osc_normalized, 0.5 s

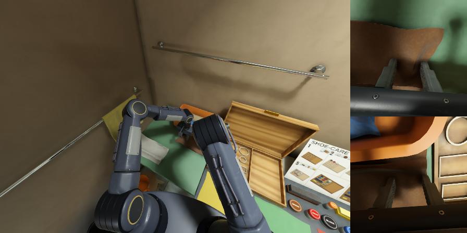R 510 -74 15, 0 -1 -100, -26 -97 1, 45. L 553 87 15, 1 1 -100, 26 97 1, 39. Base. Head 15 45. Camera 50 22 736, 68 18 -71, 26 -97 0

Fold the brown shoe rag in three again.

[0.017, 0.044, 0.000, -0.003, 0.005, 0.001, 0.49, -0.012, -0.049, 0.001, 0.007, 0.002, 0.003, 0.49, 0.000, 0.000, 0.000, 0.000, 0.000]
